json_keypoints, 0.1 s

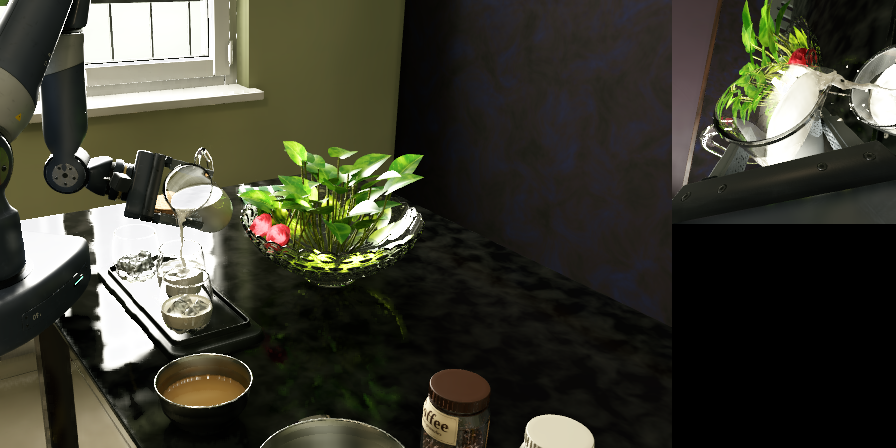R 310 283 158, 91 34 -26, 0 -60 -80, 82. Camera 757 -923 624, -16 92 -37, 98 19 4
{"arm": {"points": [200.9, 242.2, 188.5, 309.6, 313.6, 198.8, 309.6, 251.7, 117.0]}}

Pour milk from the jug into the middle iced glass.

{"arm": {"points": [199.9, 245.4, 190.3, 308.7, 314.1, 191.5, 308.9, 252.7, 122.3]}}
